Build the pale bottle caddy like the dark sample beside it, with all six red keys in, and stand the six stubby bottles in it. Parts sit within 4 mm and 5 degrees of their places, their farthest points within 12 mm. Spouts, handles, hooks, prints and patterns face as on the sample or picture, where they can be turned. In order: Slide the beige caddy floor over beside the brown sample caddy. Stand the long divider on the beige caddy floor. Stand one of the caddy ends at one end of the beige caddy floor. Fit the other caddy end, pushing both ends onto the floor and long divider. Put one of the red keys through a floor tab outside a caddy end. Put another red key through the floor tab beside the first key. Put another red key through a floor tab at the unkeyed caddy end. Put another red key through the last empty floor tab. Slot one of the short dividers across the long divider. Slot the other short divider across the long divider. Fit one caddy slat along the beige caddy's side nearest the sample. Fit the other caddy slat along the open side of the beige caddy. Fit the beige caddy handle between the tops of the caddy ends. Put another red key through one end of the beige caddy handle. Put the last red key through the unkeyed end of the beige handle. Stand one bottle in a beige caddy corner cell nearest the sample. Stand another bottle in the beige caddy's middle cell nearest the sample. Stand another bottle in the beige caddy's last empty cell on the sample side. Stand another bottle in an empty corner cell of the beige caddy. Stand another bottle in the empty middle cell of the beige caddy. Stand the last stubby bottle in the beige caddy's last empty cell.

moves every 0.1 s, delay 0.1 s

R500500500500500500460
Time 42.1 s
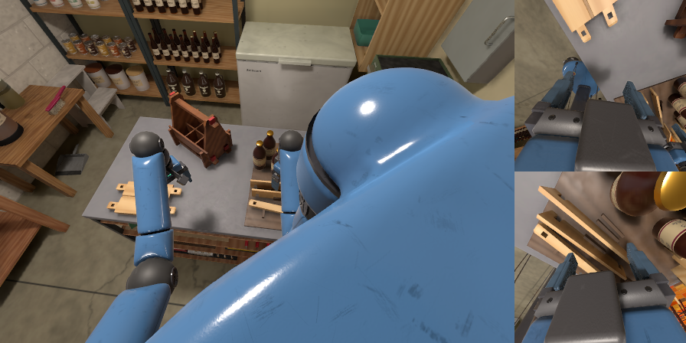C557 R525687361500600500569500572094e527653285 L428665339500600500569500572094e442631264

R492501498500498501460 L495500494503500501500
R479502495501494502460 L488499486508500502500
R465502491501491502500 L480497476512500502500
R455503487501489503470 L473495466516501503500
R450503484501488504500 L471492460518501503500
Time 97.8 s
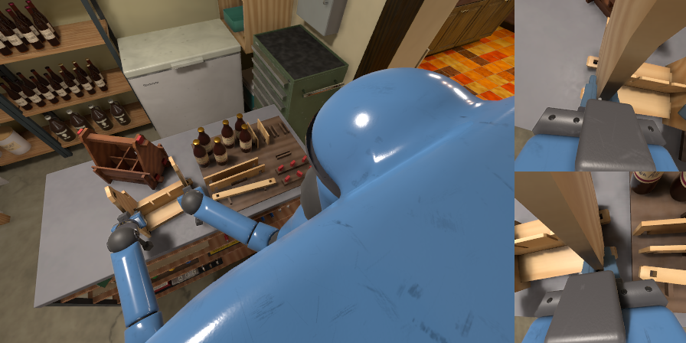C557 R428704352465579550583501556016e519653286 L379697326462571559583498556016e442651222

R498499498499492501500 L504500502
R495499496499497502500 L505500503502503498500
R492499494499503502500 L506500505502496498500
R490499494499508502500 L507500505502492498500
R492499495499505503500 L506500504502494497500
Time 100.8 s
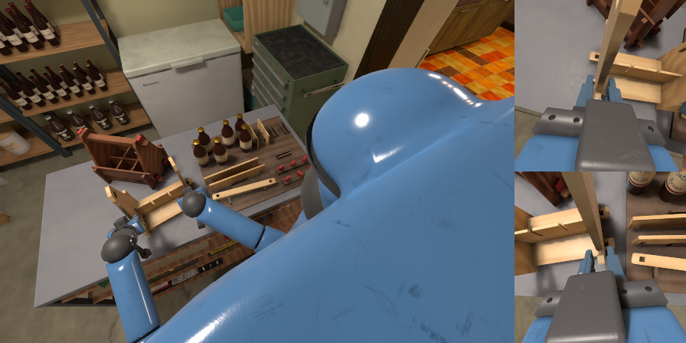C557 R433692344466580550583500556026e526653283 L385686317461571558583500556026e447653213

R518487507498504499500 L487468470503501501500
R522495520497506498500 L479468469503502501500
R529501530497509498500 L478467467504503501500
R535503535496511498500 L481465465505502501500
R541502535496512498500 L484465464505502501500
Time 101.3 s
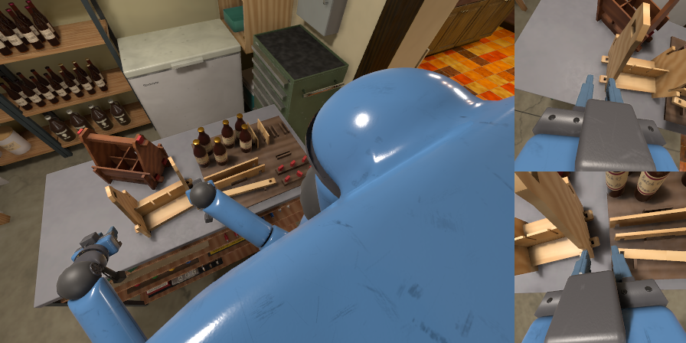C557 R445685350472582550588501548047e529653281 L379668299462567564585497553026e452653205

R543501533497512498500 L486465463504502502500
R545500531497512498500 L487465462505502502500
R547500529497512498500 L488467462505501502500
R548501526497512498500 L489468461505501502500
R549502523497511499500 L490469459506501502500
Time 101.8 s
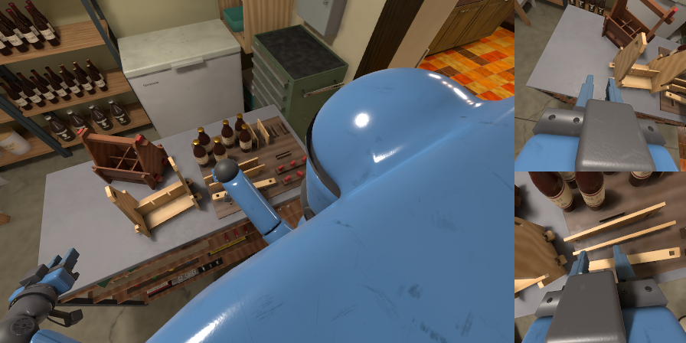C557 R469686368486587548596501527047e528653281 L371648279463559572587495549026e454653204

R550503521498511499500 L492470457506501502500
R551504519499511499500 L494471456506501503500
R552505517499511499500 L496473456507501503500
R552505515499511499500 L498475455508501503500
R552506514499511499500 L501477453508500504500
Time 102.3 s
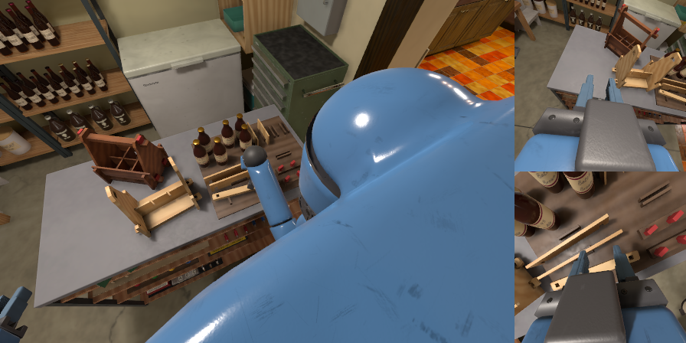C557 R497688380496589546600500507047e528653280 L368632255462548579589494546026e452654204

R552507513499511499500 L505479452509499504500
R553507512500510499500 L509480453509498504500
R553506511500510499500 L512481453509498505500
R553507510499510499500 L516481454509497505500
R553507510500510499500 L519480456509496505500
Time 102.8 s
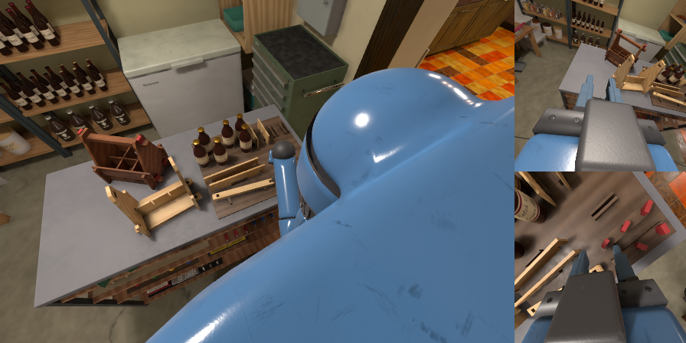C557 R526692386506590544599500487047e527654282 L372620229457531585588494546026e452654204

R553508509500510499500 L520481460508496505500
R553508507500510500500 L519483465507496504500
R553508506500510500500 L516486473506496503500
R553508505500510500500 L512490482504497502500
R550508504500509500500 L506494491503498501500
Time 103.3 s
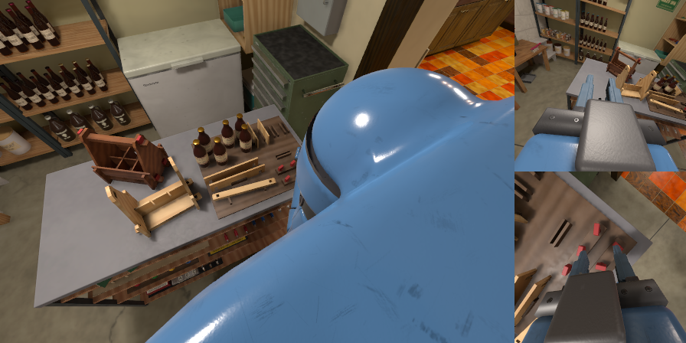C557 R555696391513590542595500469047e529653289 L383610208449515584585496552026e452654204

R545507503500508499500 L501498497
R534505502500506499500
R524503501500504500500
R512501500
R503500500500501499500
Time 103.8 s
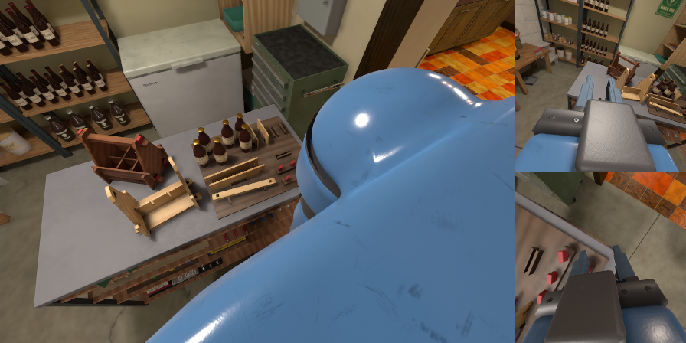C557 R576700392518590539590501457047e533652296 L384609206447513584584495554026e453654204

hold
hold
hold
B504505498
B510514493
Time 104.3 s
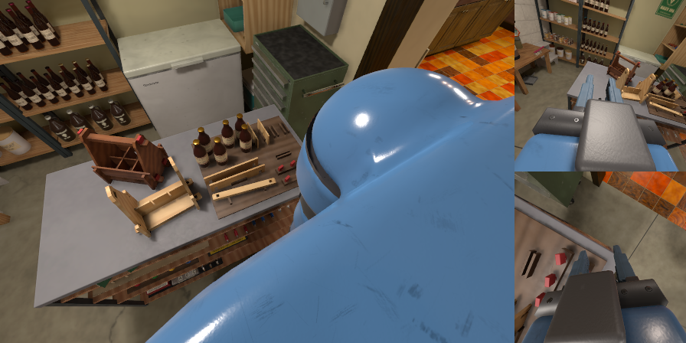C557 R577700392519590539590500456047e533652296 L384609206447513584584495554026e453654205

B517525489
B523534485
B529542482
B533548479
B535550478
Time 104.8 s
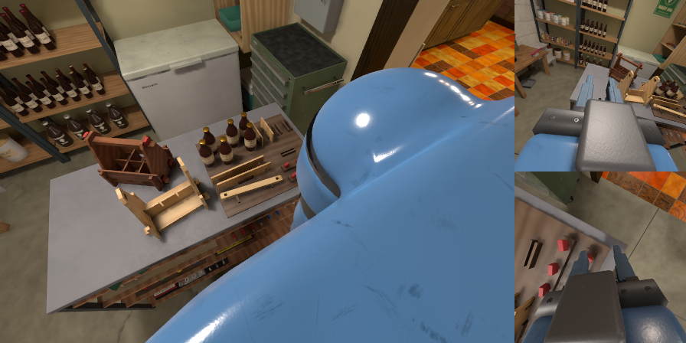C557 R577700392519590539590500456047e532652296 L384609206447513584584495554026e451654204

B536551477
B536550477
B533547478
B530542481
B525535484
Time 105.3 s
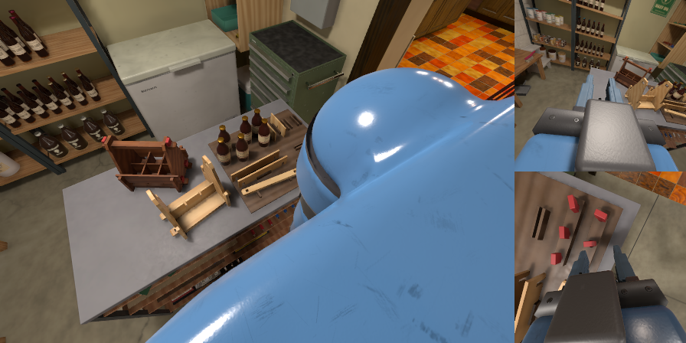C557 R578700392519590539590500456047e534652296 L384609206447513584584495554026e453654205

B519527487
B512518491
R505502501500500501500 B505508496
hold
hold
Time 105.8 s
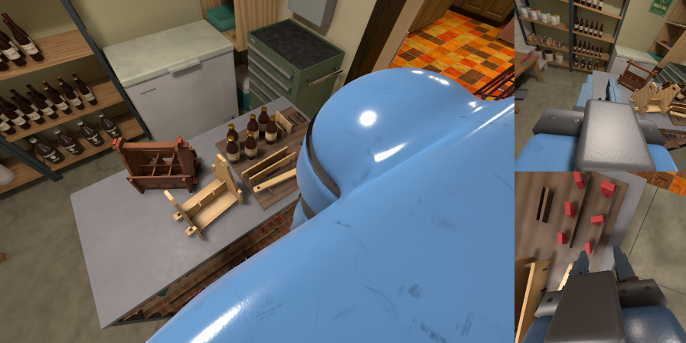C557 R578699392520590539590500456047e535652297 L385610206447513584584495554026e454654205

R502501500
hold
hold
hold
hold
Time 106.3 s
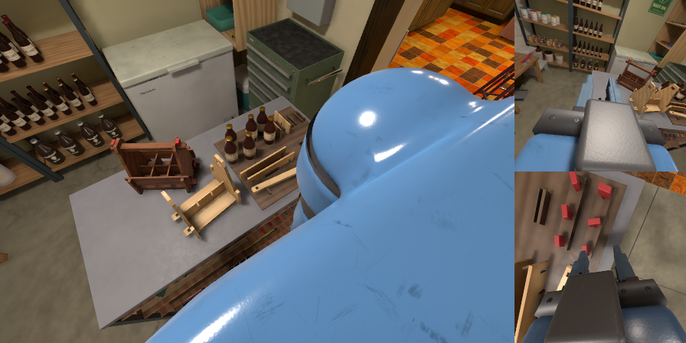C557 R577700392519590539590500456047e533652296 L384609206447513584584495554026e452654204

hold
hold
R505501509
R508502518501500500500
R510503522
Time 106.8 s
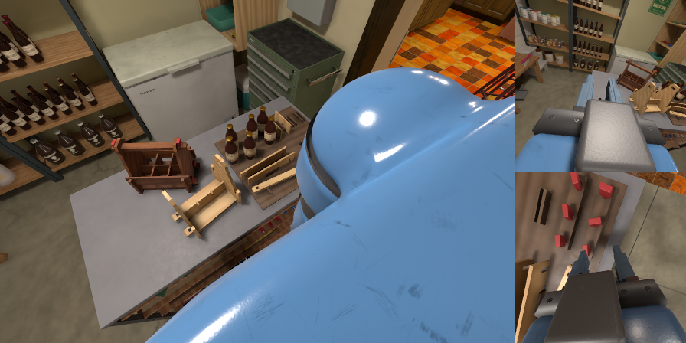C557 R578700394519590539590500456047e534652298 L384609206447513584584495554026e452654205

R510506521
R508509516
R505510509499500500500
R502506503
R500502501
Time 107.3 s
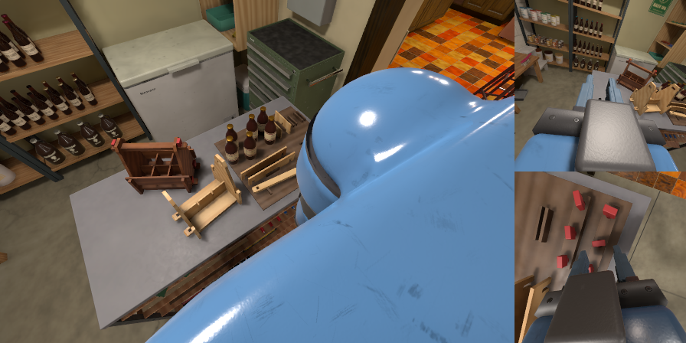C557 R583704403519590539590500456047e538649307 L384609206447513584584495554026e453653204

hold
hold
hold
hold
R501505503
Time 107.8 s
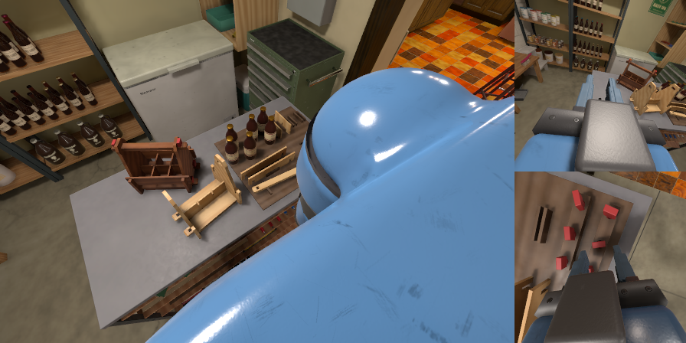C557 R583705403519590539590500456047e539649308 L384609206447513584584495554026e453654205

R501511505500499500500
R501512506
R502510505
R501505502
hold
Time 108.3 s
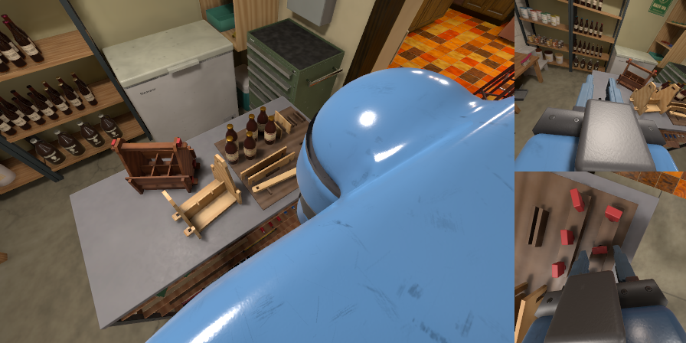C557 R583710406519590539590500457047e540648310 L384609206447513584584495554026e453654204

hold
R500500500500500500460
R500500500500500500460
R500500500500500500460
R500500500500500500460
R500500500500500500473
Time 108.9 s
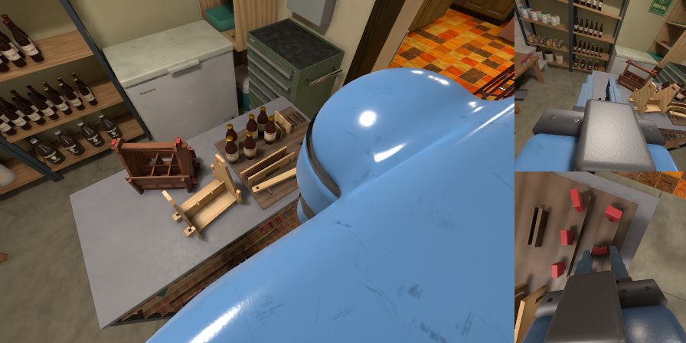C557 R583710406519590539590500457027e540648310 L384609206447513584584495554026e453654205

hold
R500498500
R500492500
R500485500
R500483500
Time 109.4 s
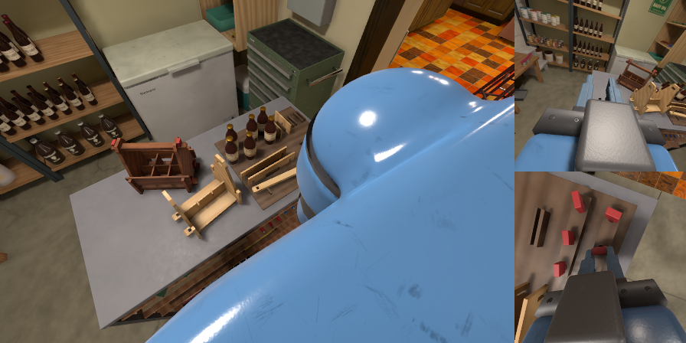C557 R583708406519590539590500457024e539648310 L384609206447513584584495554026e453654204

R500485500
R500491500
hold
hold
R489492501
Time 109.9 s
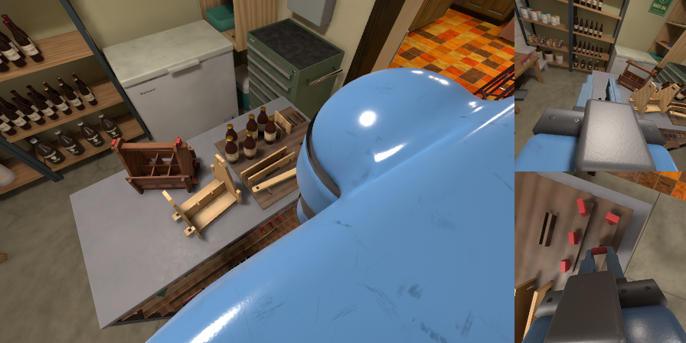C557 R583702406519590539590500457024e539648310 L384609206447513584584495554026e453654205

R475484503501501500500
R463478503
R456475503500501501500
R453473503500502501500
R451475502501502501500
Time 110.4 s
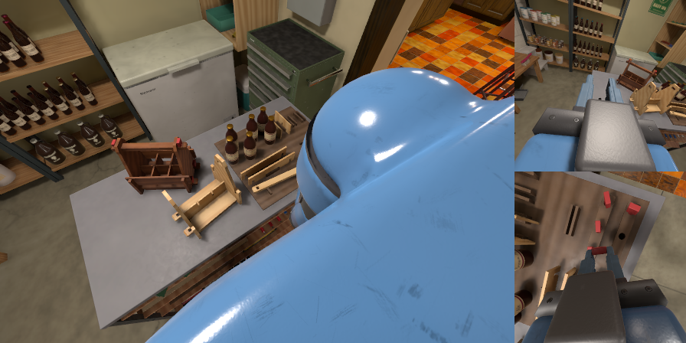C557 R566692407519590540589501455024e535650308 L384609206447513584584495554026e453654205

R451477501501502501500
R451477501
R450478500500501501500
R449480499501502501500
R448482498501502501500
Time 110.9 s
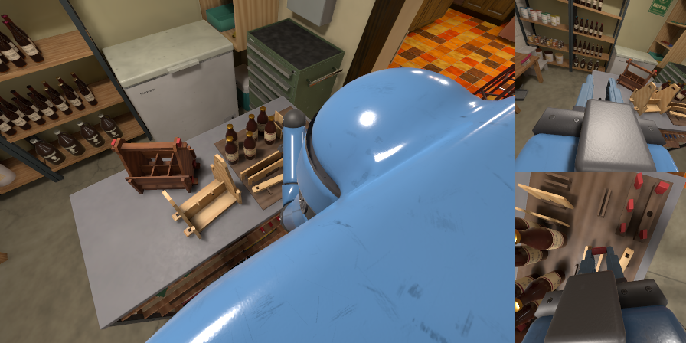C557 R538679407520589540588502452024e527650307 L384609206447513584584495554026e452654205

R448484496501501501500
R448486495501501501500
R448487493500502501500
R448488491500502501500
R448489490501502501500
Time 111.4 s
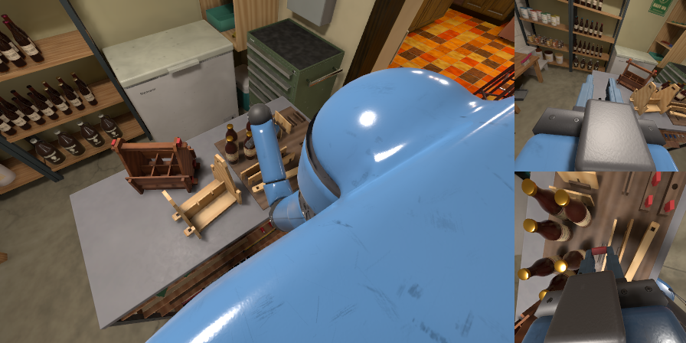C557 R509671404520589541586504449024e520649309 L384609206447513584584495554026e453654205

R448491487
R448493486500502501500
R448494484500502501500
R449495482500502500500
R450497481500502500500
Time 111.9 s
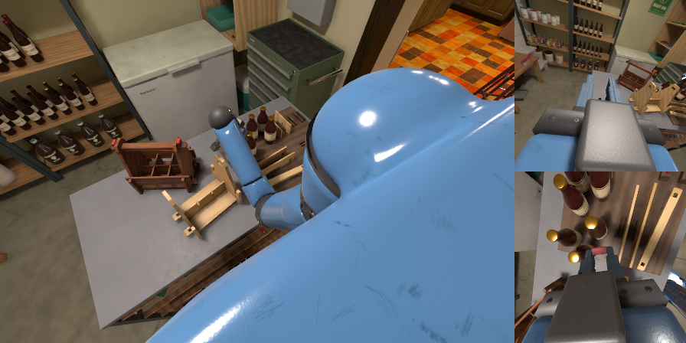C557 R480667396521589541584505446024e509647311 L384609206447513584584495554026e453654205

R450498479500502500500
R451499477500502500500
R451500476499503500500
R452502474499503501500
R453503472499502501500
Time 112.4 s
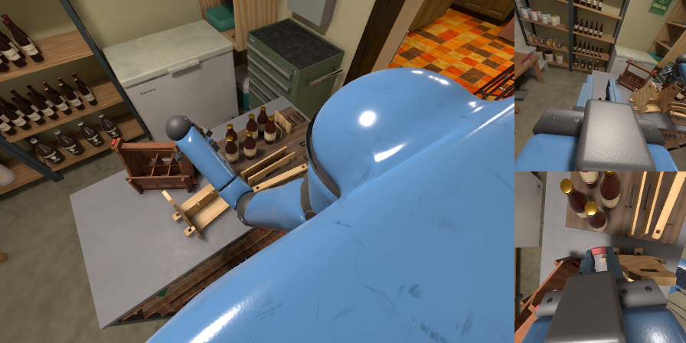C557 R453666384524588540581505441024e496643311 L384609206447513584584495554026e453654205

R455504471499502500500
R456505469499503500500
R457506467
R458506466499502500500
R459507466499503500500
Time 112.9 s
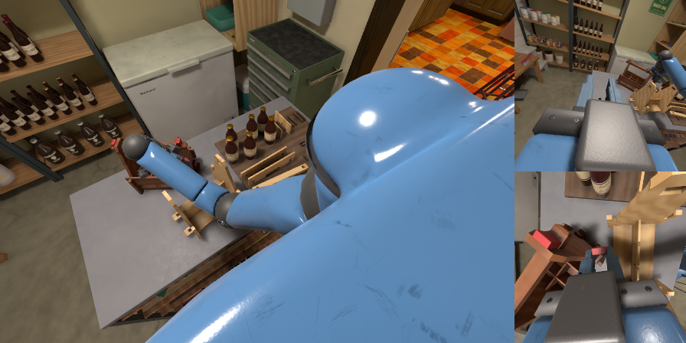C557 R428669366526589538578504438024e482638308 L384609206447513584584495554026e453654205

R460509465499503500500
R462512463499503501500
R464515462499503501500
R470521462499503500500
R479527463498503500500
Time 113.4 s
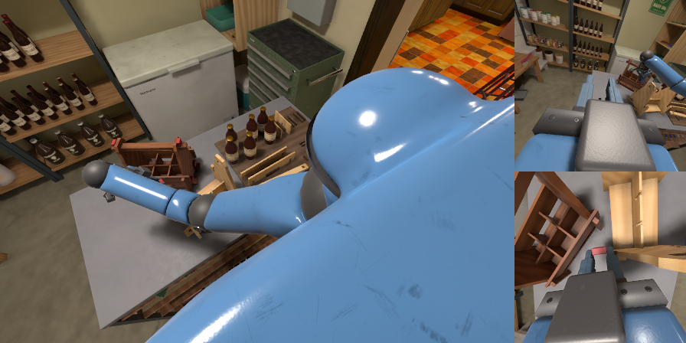C557 R407676346529589535574502433024e468629302 L384609206447513584584495554026e453654205

R492533469498503500500
R503538475499503500500
R514540483499502501500
R521538489499502501500
R521529494
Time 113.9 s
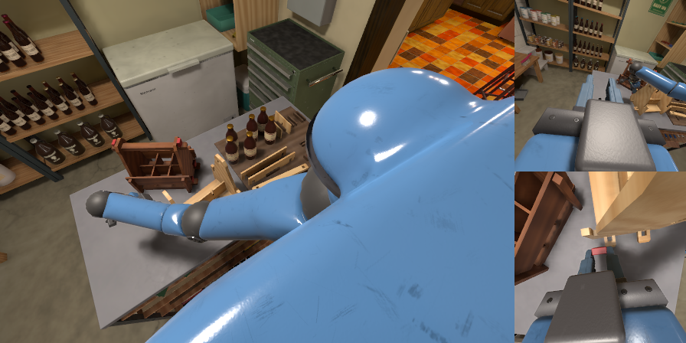C557 R406694333531590532571501429024e465627297 L384609206447513584584495554026e453654205

R515518497
R508509499
R503504500
hold
hold
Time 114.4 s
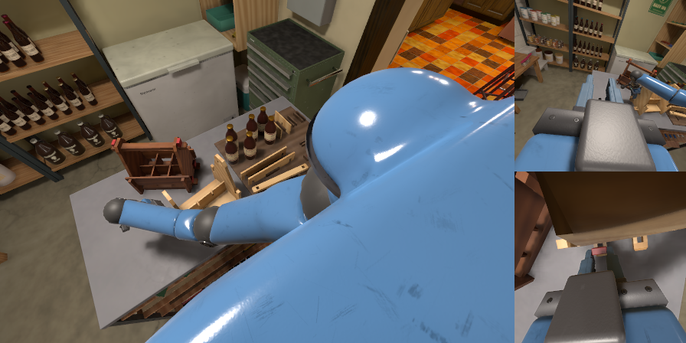C557 R413703331531590531570501428024e471633295 L384609206447513584584495554026e453653205

hold
hold
hold
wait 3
R501502502499501500500
R502505504
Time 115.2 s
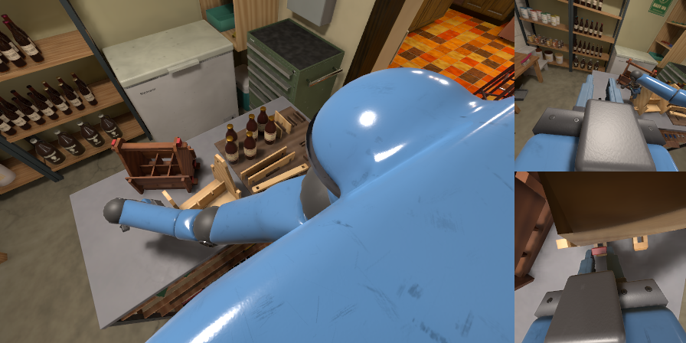C557 R413703331531590531570501428024e471633295 L384609206447513584584495554026e453654205

R502507503
R501507501
R501508500
R500510500
R500512500
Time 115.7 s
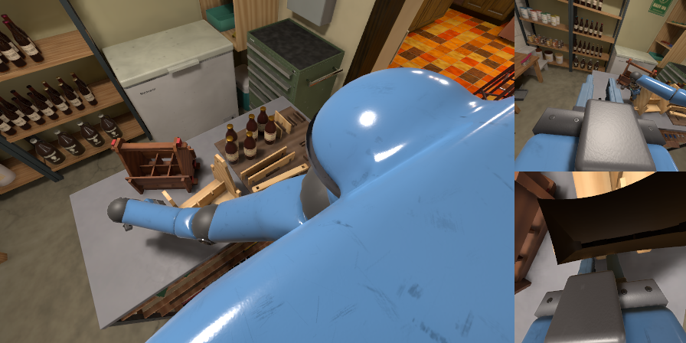C557 R413707332531590530569500428024e470632296 L384609206447513584584495554026e453653204

R499514499
R499510499
hold
hold
R499502500
R499500500499500500515
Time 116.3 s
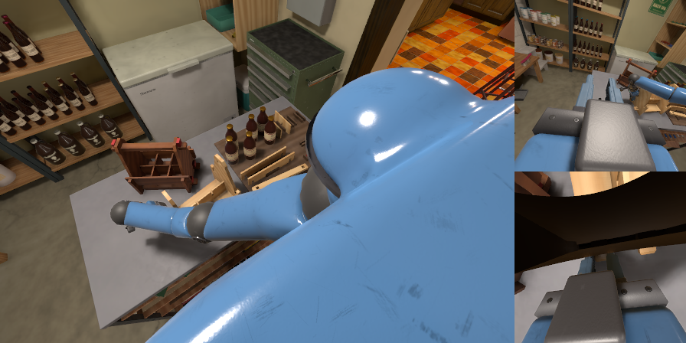C557 R413711332532590531569500428024e467630297 L384609206447513584584495554026e452654205

R499499500
hold
hold
hold
hold
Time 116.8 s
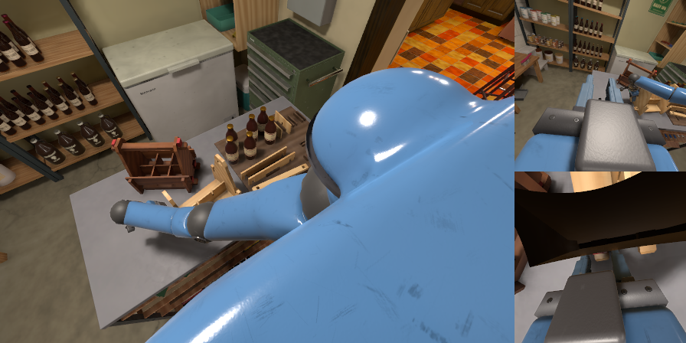C557 R413711332532590530569499428039e467630297 L384609206447513584584495554026e453654204

R500498499
R496488498501500501500
R490475497502499502508
R485462500504499503500
R482454504506499504500
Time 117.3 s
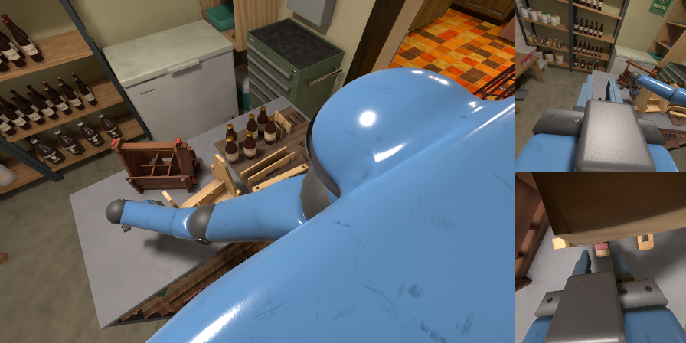C557 R411705331530590531570502428039e469631296 L384609206447513584584495554026e453654204

R480451507507499505500
R481450509508498506500
R487450514508498506500
R494455517506499504500
R498472512504500502500
